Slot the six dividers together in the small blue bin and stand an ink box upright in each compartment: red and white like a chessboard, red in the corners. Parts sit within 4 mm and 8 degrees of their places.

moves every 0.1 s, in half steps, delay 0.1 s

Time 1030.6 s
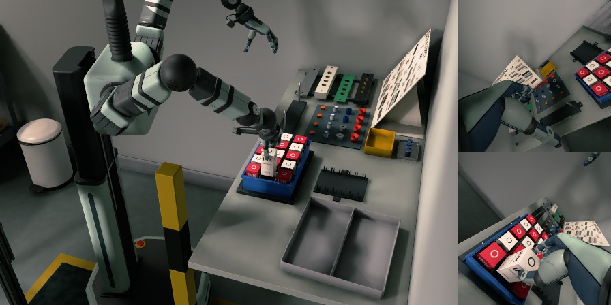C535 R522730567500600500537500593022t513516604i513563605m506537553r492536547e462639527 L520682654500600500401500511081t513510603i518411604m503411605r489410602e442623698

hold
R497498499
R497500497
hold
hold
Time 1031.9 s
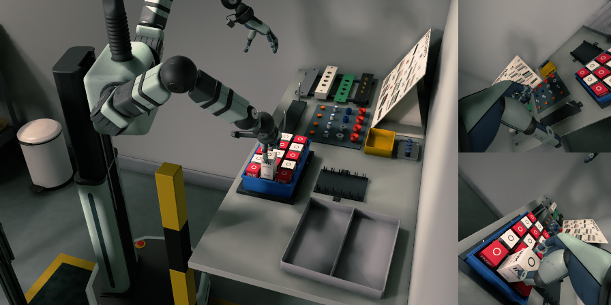C535 R522733566502600501539499592022t513516604i513563605m506537553r492536547e462639526 L520682653500600500401500511081t513510603i518411604m503411605r489410602e442623698

hold
hold
hold
R498514501
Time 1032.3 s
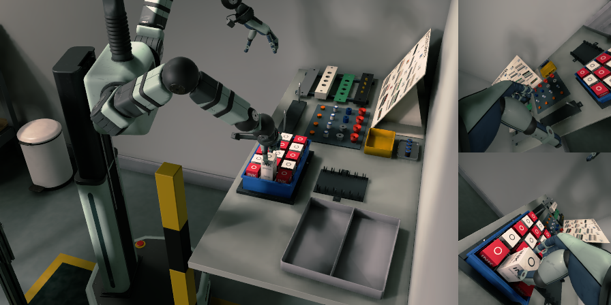C535 R522734566502600501539499592022t513516604i513563605m506537553r492536547e463640526 L520682654500600500401500511081t513510603i518411604m503411605r489410602e442623698

R497532499e515524493
R497542499
R497542499502500499500
R497532499
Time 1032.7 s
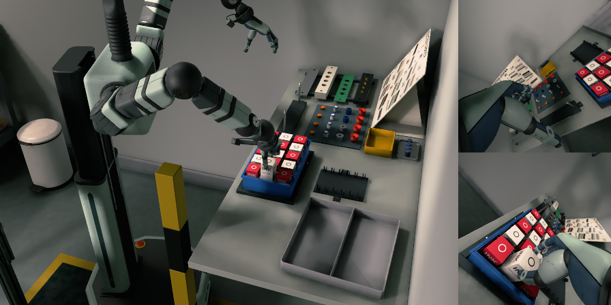C535 R522740566501600501539499592022t513516605i513563605m506537553r492536547e465644525 L520682654500600500401500511081t513510603i518411604m503411605r489410602e442623698

R497522499
R498518501
R496516501
R498508501
